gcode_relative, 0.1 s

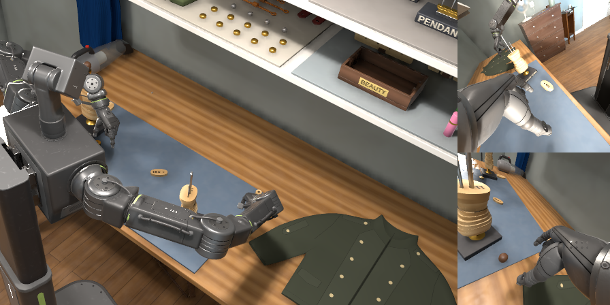R 539 -298 174, -19 15 -97, 62 78 0, 45, tips 13 0 105, 13 78 106, 6 36 62, -8 34 55, -18 33 50. L 315 214 219, -26 -8 -96, -26 97 -1, 50, tips 12 3 105, 13 -82 105, 5 -36 62, -8 -34 56, -18 -33 50. Base. Camera -374 -1066 1596, 52 50 -70, 76 -64 11

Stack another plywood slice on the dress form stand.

T1 G91 G1 X0.0 Y0.0 Z0.0 A0.0 B0.0 C0.0 S44.1
T2 G91 G1 X-9.1 Y21.4 Z-5.5 A0.1 B0.0 C-0.2 S49.5
